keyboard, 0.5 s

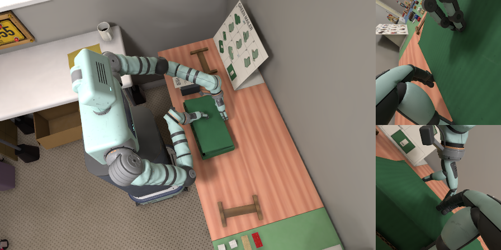R -5 1264 564, 23 97 7, 92 -24 30, 77, tips 12 -9 103, 18 80 106, 4 82 106. L 124 1298 627, 19 98 7, -35 0 94, 81, tips 16 11 103, 19 -89 104, 3 -90 105. Base. Camera 2202, -5 92 39, 100 5 0

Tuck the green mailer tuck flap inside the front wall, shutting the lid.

R> a16 f4 s4 k1 j3 x28 thumb 1 2 0 index 0 6 0 middle -1 3 0 L> thumb -3 -3 -1
